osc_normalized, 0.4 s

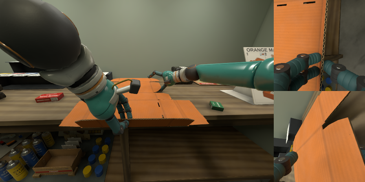R 761 -130 882, 66 65 -38, -3 -49 -87, 66, tips 0 -42 145, 12 41 146, -12 41 146. L 423 21 873, 41 -33 -85, -90 -1 -43, 1, tips 0 13 144, 12 -5 146, -12 -6 145. Base. Head -2 23. Camera 200 -4 1056, 92 -4 -38, -4 -100 0

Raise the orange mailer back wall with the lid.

[0.000, 0.000, 0.000, 0.000, 0.000, 0.000, -0.05, 0.000, 0.000, 0.000, 0.000, 0.000, 0.000, 0.000, 0.000, 0.000, 0.000, 0.000, 0.000, 0.000, 0.000, 0.000, 0.28, 0.000, 0.154, 0.008, 0.000, -0.140, 0.001, 0.000, -0.146, 0.007, 0.000, 0.000, 0.000, 0.000, 0.000]
